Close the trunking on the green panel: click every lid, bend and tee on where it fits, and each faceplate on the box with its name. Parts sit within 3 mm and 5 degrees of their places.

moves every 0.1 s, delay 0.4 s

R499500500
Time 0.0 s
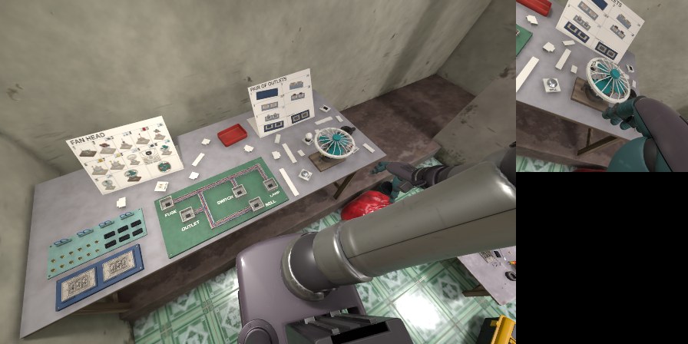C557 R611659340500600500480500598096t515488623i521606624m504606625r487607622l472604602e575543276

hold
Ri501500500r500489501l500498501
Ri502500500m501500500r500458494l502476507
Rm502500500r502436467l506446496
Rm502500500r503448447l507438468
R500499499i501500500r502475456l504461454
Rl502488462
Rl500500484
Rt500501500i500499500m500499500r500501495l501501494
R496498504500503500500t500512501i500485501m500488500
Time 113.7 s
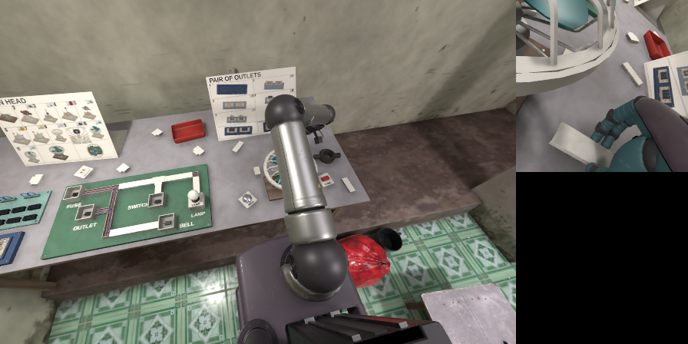C557 R538690405500600501400500504021t515527624i524563626m507564625r490541557l479540552e518591351

R476487502
R488493501
hold
R499498499500500501500
R500499499
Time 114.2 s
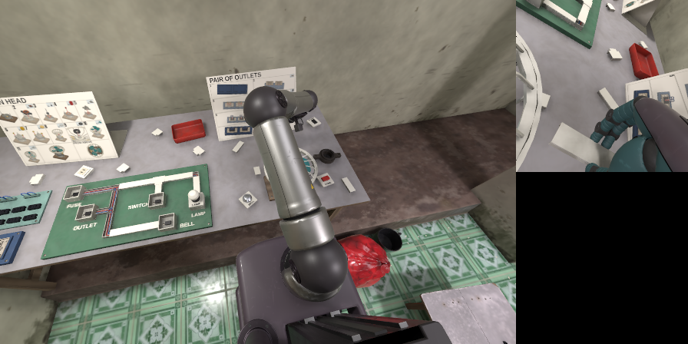C557 R518676407501600500400501507022t515527624i524563626m506564625r490543556l478542551e506581343

hold
hold
hold
hold
hold
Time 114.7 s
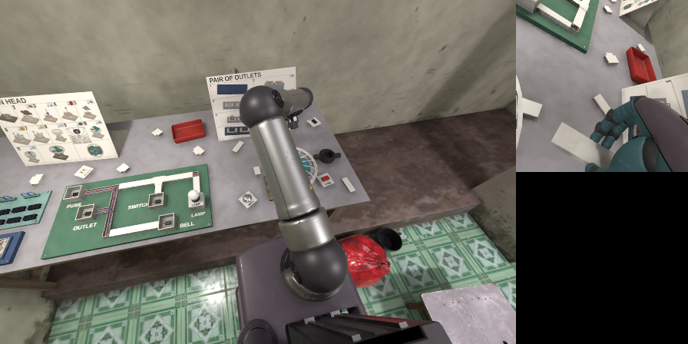C557 R514675408501600500400501508022t515527624i524563626m506564625r490543556l478542551e504580342

hold
B500502500
B500509500
B500520500
B500532500
B501542500
B501549500
R500500499 B501556500
B501561499
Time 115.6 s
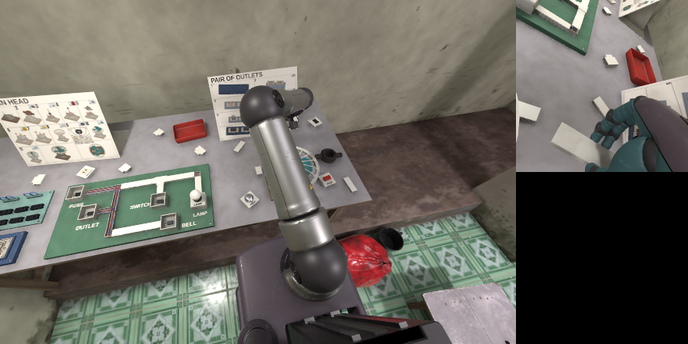C557 R514675408500600500400500508022t515527624i524563626m506564625r490543556l478542551e503581342

B501564499
R500499499 B500566500
B500566500
B501565500
B501561500
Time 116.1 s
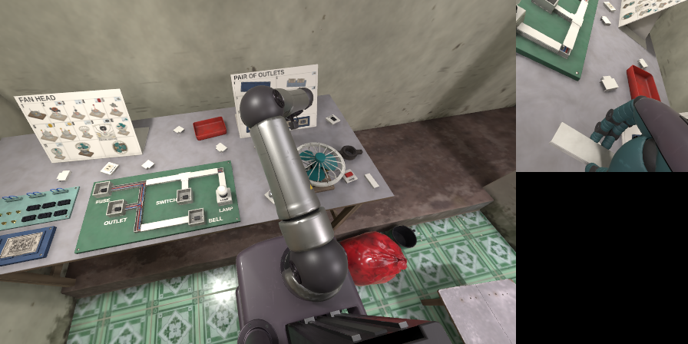C557 R514675408500600500400500508022t515527624i524563626m506564625r490543556l478542551e504581342

B501555500
B500548500
B500541500
B500532500
B501521500
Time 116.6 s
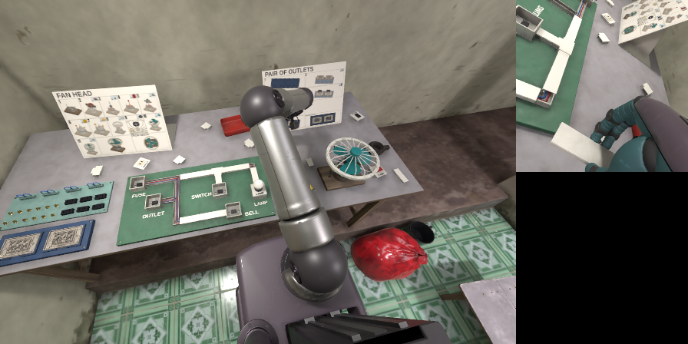C557 R515675408501600500400501508022t515527624i524563626m506564625r490543556l478542551e505581343

B500510500
hold
hold
hold
hold
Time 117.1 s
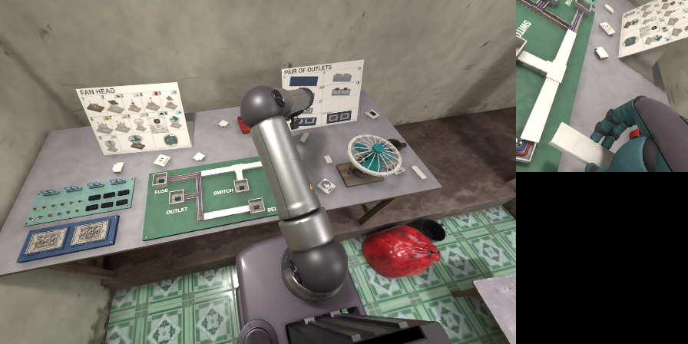C557 R515675408501600500400501508022t515527624i524563626m506564625r490543556l478542551e506580343

hold
hold
hold
hold
Re510493500
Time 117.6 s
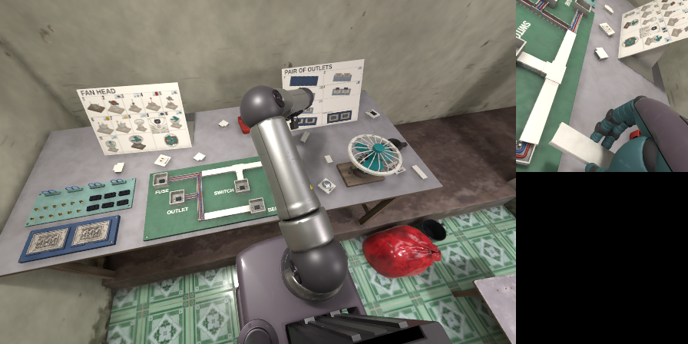C557 R515675408501600500400500508022t515527624i524563626m506564625r490543556l478542551e504581342

Re519487500
Re527482499
Re530482499
Re531484499
R500499498e528485498
R494498492500502500500e516485494
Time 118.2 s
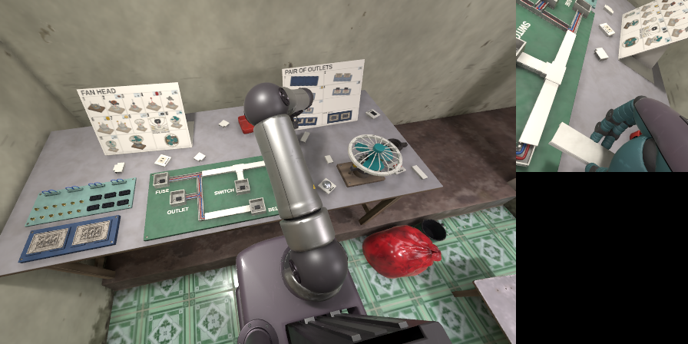C557 R515675408501600500400501508022t515527624i524563626m506564625r490543556l478542551e507579342

R486498483500504499500e502482488
R471497470500509499500e491472476
R458496459500515498500e482464465
R449494450500520497500
R444494446499524496500
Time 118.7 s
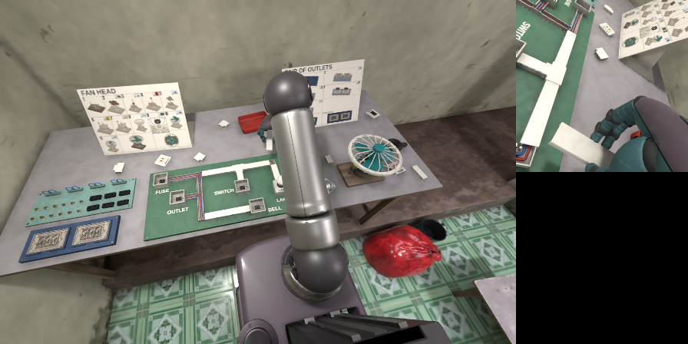C557 R513675407501600500400500509022t515527624i524563626m506564625r490543556l478542551e518572341

R444497442499525496500
R446502438498524497500
R450508434498521497500
R454513431499518498500
R458517429499516498500
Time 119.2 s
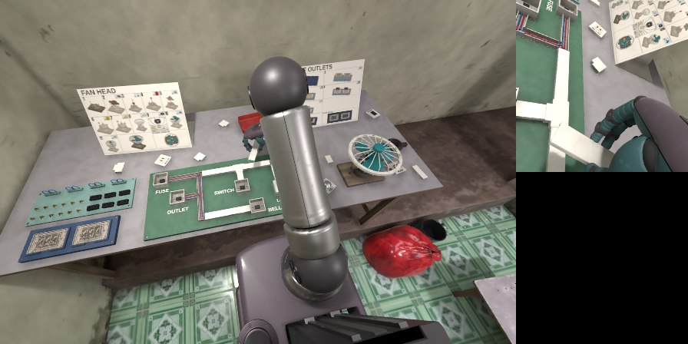C557 R496673390504600499405504532022t515527624i524563626m506564625r490543556l478542551e511558328

R460520429499515498500m500496499
R455521435498516497500
R449519446497519497500
R445514467497521497500
R447508486497521498500
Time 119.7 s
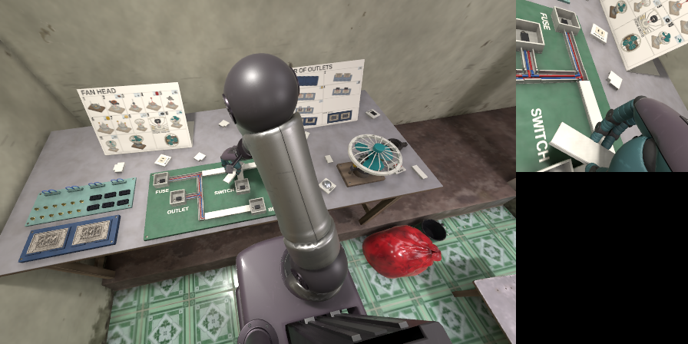C557 R475677363506600496418507557022t515527624i524563626m506564625r490543556l478542551e504548310

R456502500498518499500
R465498507498515499500
R466495516498514499500
R462494525498516499500
R453493536498520499500
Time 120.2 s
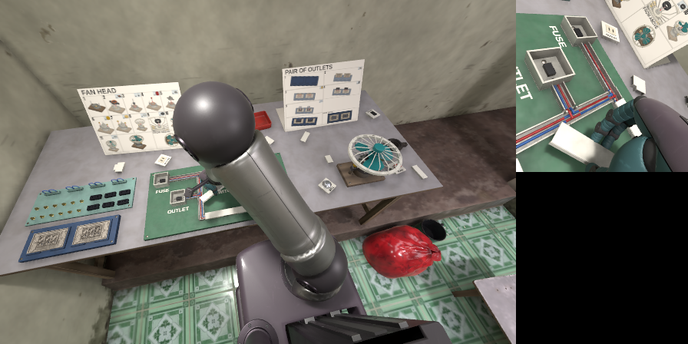C557 R455684347509599491436513576022t515527624i525563626m506565625r490543556l478542551e490550298

R445494543498523499500
R443500546497524499500e478536531
R447507544497522499500i498491497
R460515533498517500500
R475519521499511500500
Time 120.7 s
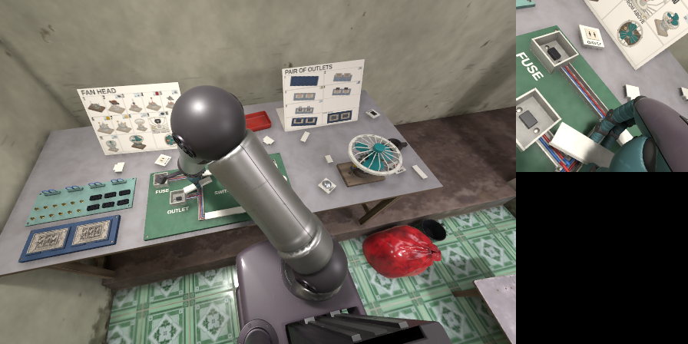C557 R438682356508599486456516588022t515527624i525563626m506565625r490543556l478542551e486554303

R488515510
R496508504500503501500
hold
hold
hold
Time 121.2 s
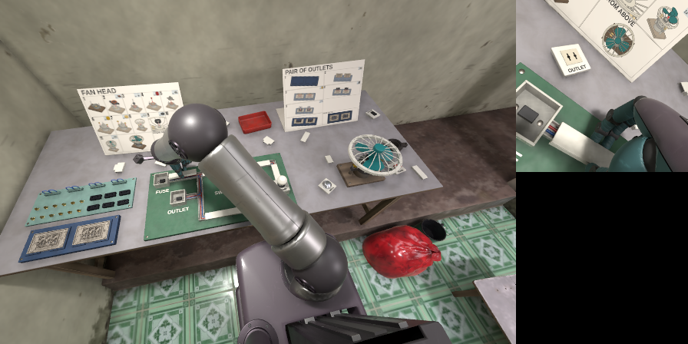C557 R420687370505598480480520596022t515527624i524563626m506565625r490543556l478542551e478569313

hold
R499503500500501500500t502519495i498489496m500493497
R498506500500502501500t503522494i498487496m500491497
R498507500
R499506500t503522493
R500504499i498486495m499491496
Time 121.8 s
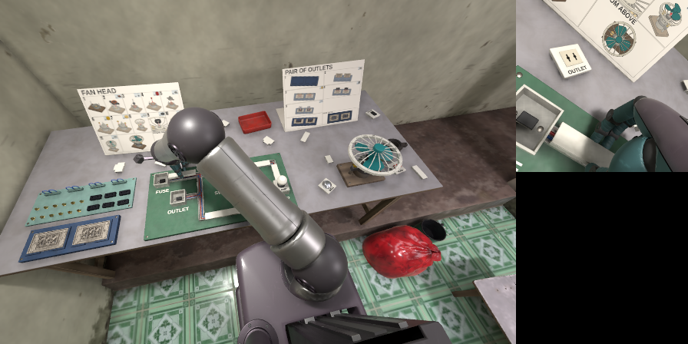C557 R420689371504598480482520596022t515527624i524563626m506564625r490543556l478542551e476572314

R501503498
R501501496501500500500
R502500494503500501500
R502500493509500502500
R502501494514500503500
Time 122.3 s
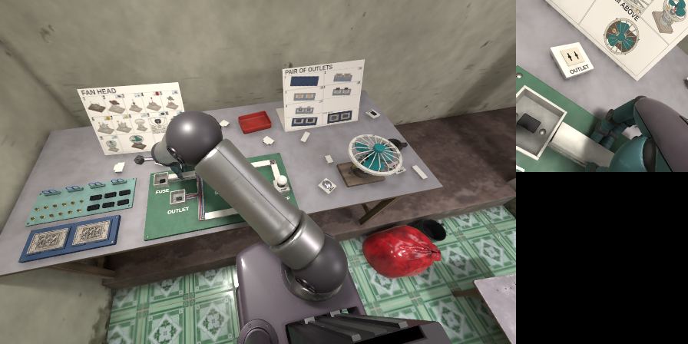C557 R419691371503598480483520596021t515527624i524563626m506564625r490543556l478542551e474574314

R501502494516500503500
R500502496514500503500
R500502497509500502500
R500502499505500501500
hold
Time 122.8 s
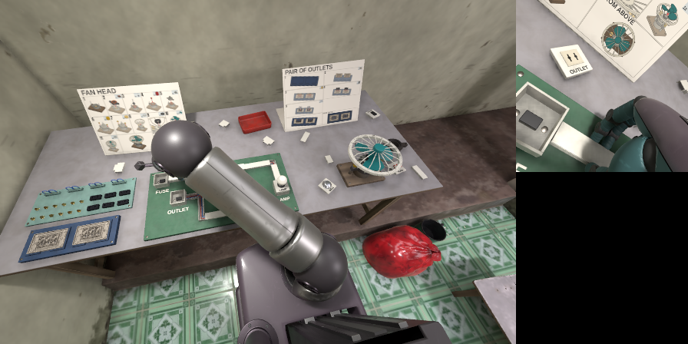C557 R419692370501599490483510598021t515527624i524563626m506564625r490543556l478542551e470573307

hold
hold
hold
R501501499t505536485i496481492m499486494r500500501
R501503499t508551471i495472487m499477489
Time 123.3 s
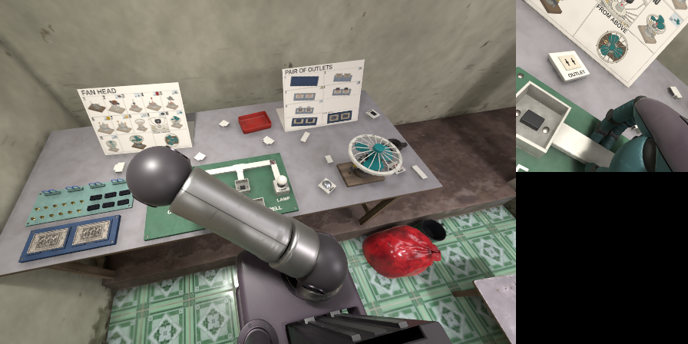C557 R419693370499600500483499599021t515527624i524562625m506564625r490543556l478542551e463576296

R501507499t508553468i495471485m499476487
R501511499i496470485m500475487r500500499
R501515499
R501518499
R501518499t509553467i496472486m501475486
R502517499
R502510499
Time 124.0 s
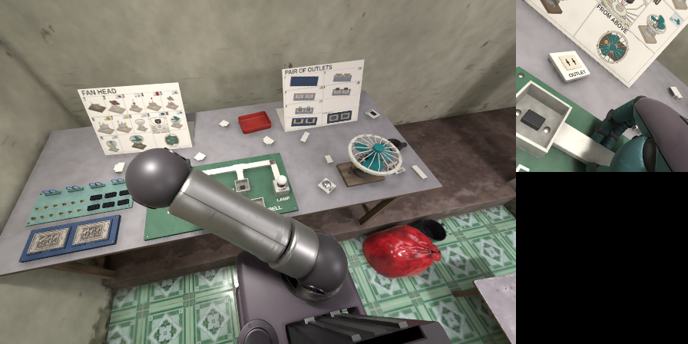C557 R418694370499600501483499599019t514528624i523562625m505563624r490543556l478542551e462577296

R502503499
R502498499
R502495499
R502495499
hold
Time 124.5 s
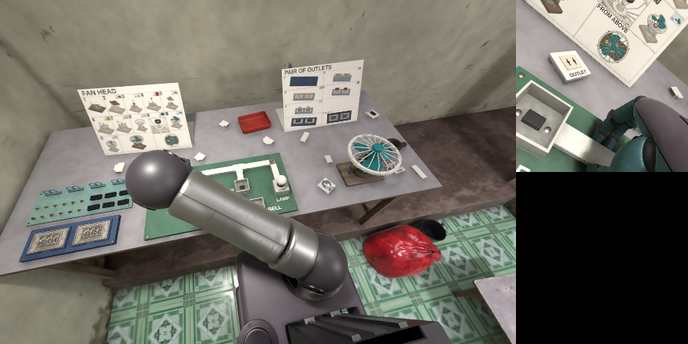C557 R417694371499600501483499599019t513527624i523561624m505562623r490543556l478542551e461578296

hold
hold
R501497499t504531489i498485495m500487495
R501499499t499500500i500499500m500499500
Rt500498500i500502500m500502500
R501497499t500496500i500504500m500504500
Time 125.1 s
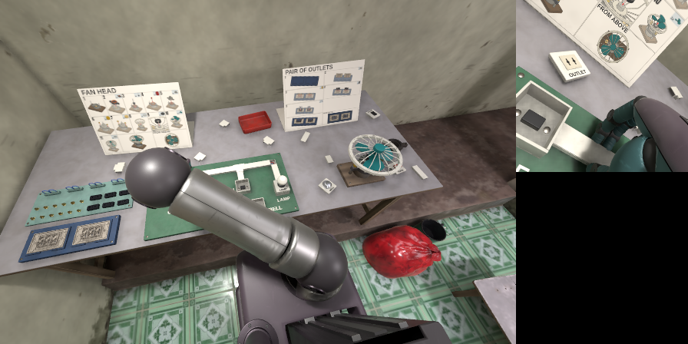C557 R419694370499600501483499599019t514527624i523561625m505562624r490543556l478542551e463576295

R501491499t501491499i500511500m500511500r500499502l500499501
R502483501t501498500i500504500m501504500r500500503l500500503
R507475512500499500500t501490500i501513500m501513500r500499504l501498505
R513469525t501491500i501511500m501511500r500497504l500499503
R520472543500498500500t500492500r500497504l501498505
R525478556500497500500i500505500r500498504
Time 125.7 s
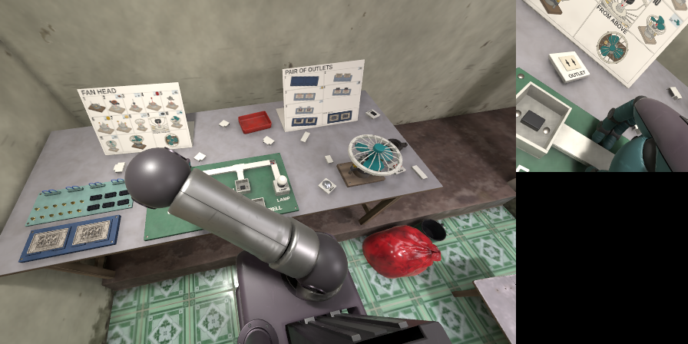C557 R418693370499600501483499599030t514522624i523567625m505568625r490543556l478542551e463576295

R528485561500496499500t500499500r500500502l501499503
R527489559r500500502l500500502
R522493547500497500500
R516495533r500500502e522505532
R510497519r500501501e515503520
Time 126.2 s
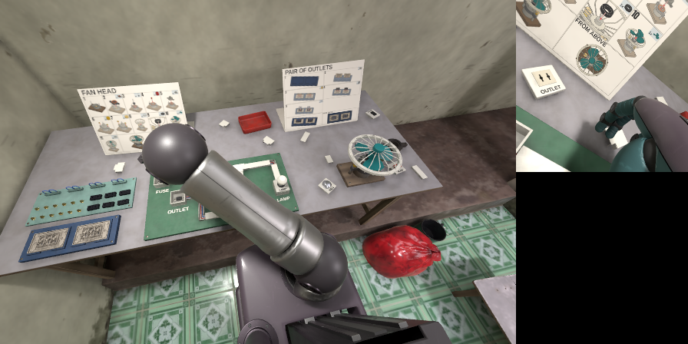C557 R423683381499600501481499598055t515511624i524581625m506582625r490539563l478539558e471570304

Rr500501501l501500500e508502510
hold
R501499500500500500500
hold
hold
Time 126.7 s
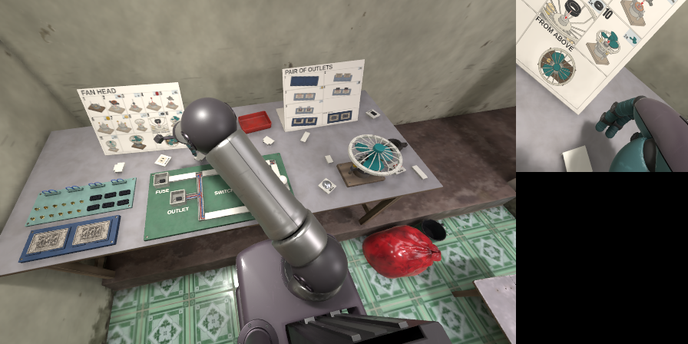C557 R431680399500600500477500597056t515511624i523582625m506582625r490540566l478539560e481571320

hold
R502507499
R503516499
R503528499
R503537499
R502538499
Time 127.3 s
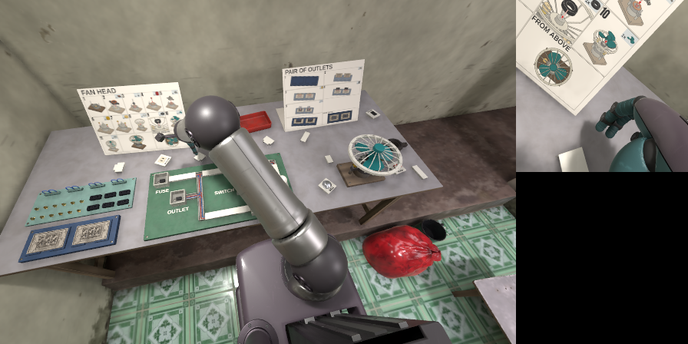C557 R431680400500600500477500597056t515511624i523582625m506582625r490540566l479539560e482571321

R502534499t500505500i500495500m501496500
R502525499
R502517500t500505500i500495500m500496500
R501509499t500504500i500495500m500496500
Rt500504500i500495500m500496500
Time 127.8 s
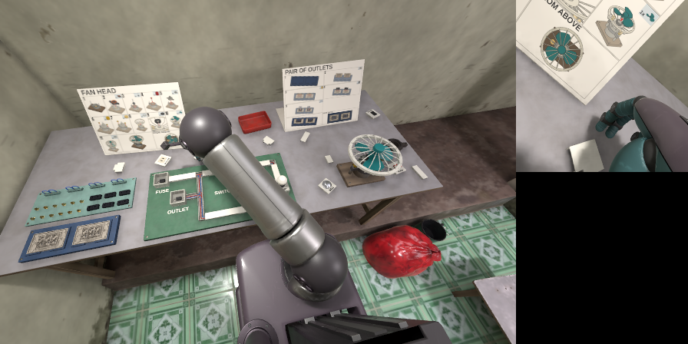C557 R432693400500600500477500597056t515511624i523582625m506582625r490540566l479539560e478578322

Rt500504500i500495500m500496500
Rt500504500i500495500m500496500
Rt500504500i500495500m500496501
Rt500499500i500497500m500496500
Rt500505499i500497499m500499499
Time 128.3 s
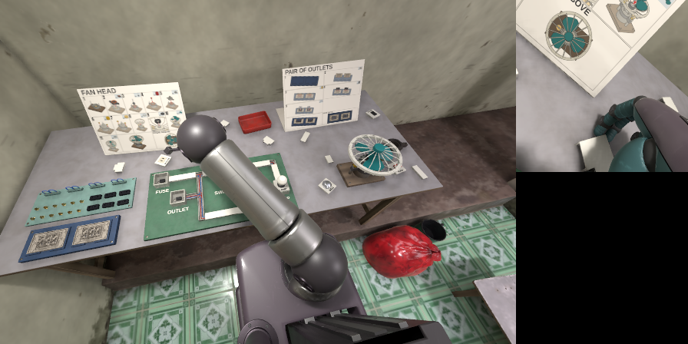C557 R432698400500600500477500597042t515518624i523574626m506575625r490540566l479539560e474583322

Rt501514497i499494498m500496498r500500498l500500498
Rt502523495i499491498m500493498r500500497
Rt502523495i499490498m500492498l501500497
R501495500t502519496r500500497
R501486500t501516497i499491498r500500497l501501498
R511477499499502500500t501514497m500493498l500500498
R529470497498506500500t501513497i498492498r500500497l500500498
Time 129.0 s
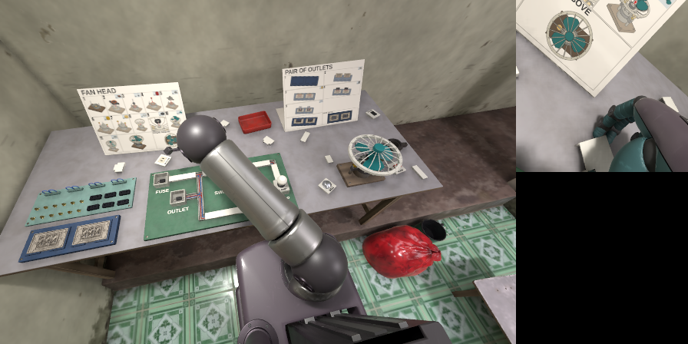C557 R432698400500600500477500597036t515520624i524571625m506572625r490540564l479539558e474583322

R549472494497511500500t501513498l500500498
R565478493496515500500m500494499r500501497l500501498
R575486492495519499500t501513498i499493499l500501498
R580491492495521499500r500501498l500501498
R581493491494523500500t502513498m500495498r500501498
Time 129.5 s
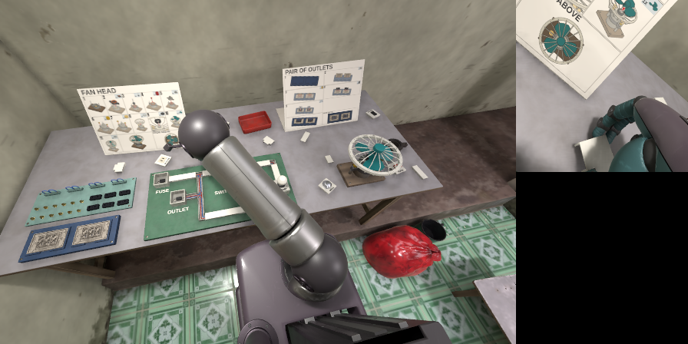C557 R435693400500600499479501598035t515521624i524570625m506572625r490540560l479540555e477578321

R581494491494523500500t501512498l500501499
R581494491494523501500r499501499l500501499
R582495491494523501500e534482509
R582495491494523502500
R582495491494522502500
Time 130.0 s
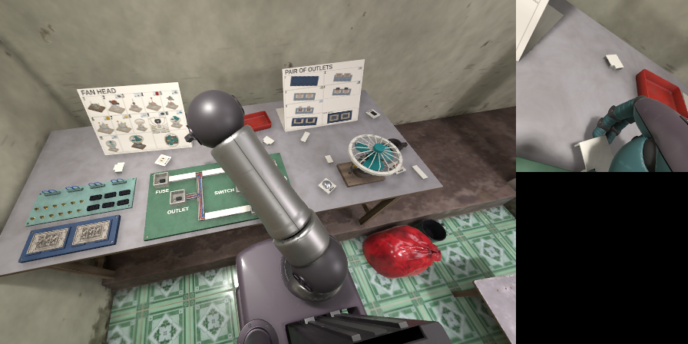C557 R464687397499600493505507600036t515520624i524571626m506572625r490541557l478541552e485566319

R580497491495521502500r500501500
R577499491495519502500
R564504492496515501500
R544511494498510501500
R524513497499505500500
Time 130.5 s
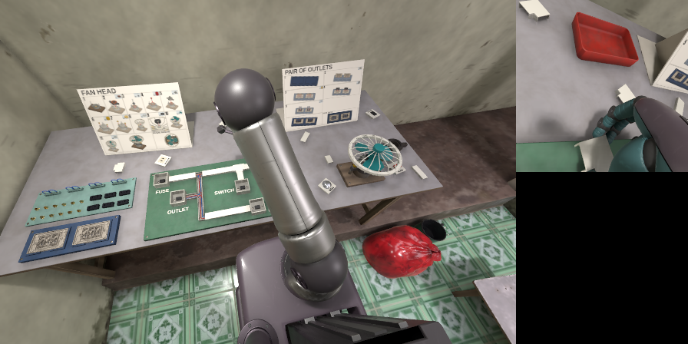C557 R496685394494599486536516592036t515520624i524571626m506572625r490542556l478542551e499559322

R511510498
hold
hold
hold
hold
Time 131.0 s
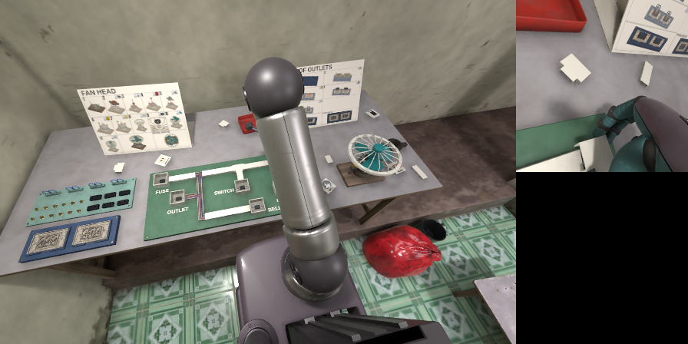C557 R519687391489598483553521582036t515520624i524571626m506572625r490543556l478542551e509558327

R501503499t502518496i499490498m500492498
R501507498500499501500t502521495i499489497m500491497
R501509498t502523495i498488497m500489497
R500508498i498488497
R498504495
R496502492501500500500
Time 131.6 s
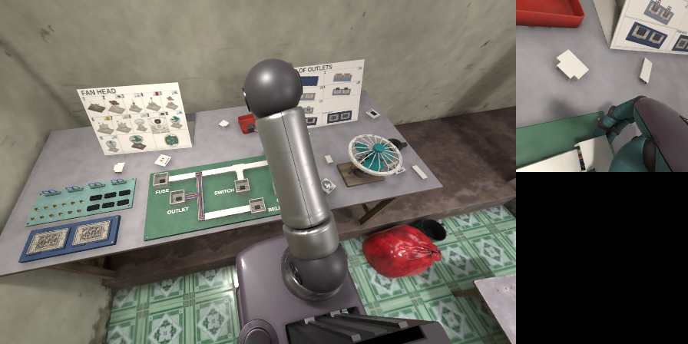C557 R520689391489598483553520582036t515520624i524570626m506572625r490543556l478542551e508559327

R496501491505500497500
R496501492510500493500
R497502493513500491500
R498503495514499490500
R499503498511499493500
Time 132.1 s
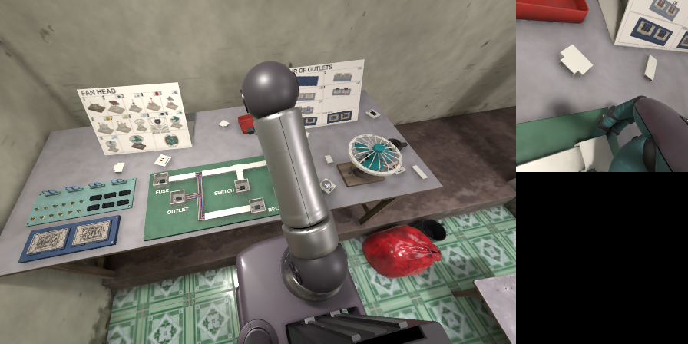C557 R519692390488598483552521583035t515521624i524570625m506572625r490543556l478542551e507560328

R501504500t500520495i498485497m500488496
R502503501
R502503501
hold
hold
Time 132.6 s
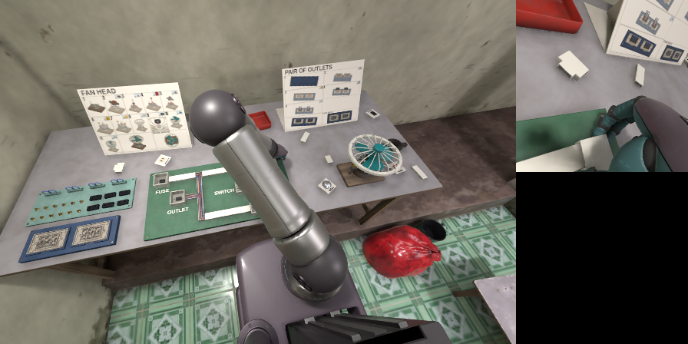C557 R519693389499600498553503585034t516522624i524571626m506573625r490543556l478542551e483569319

Rt501522494i498488497m500490497
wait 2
Rt501511498i499494499m500495499
Rt500500501i500499500m500499500
Rt500498500i500502500m500502500
Rt500497500i500504500m500504500
Rt500493499i500511499m500509500r500499502l500499501
Ri499511499m500510500r500497503l501498505
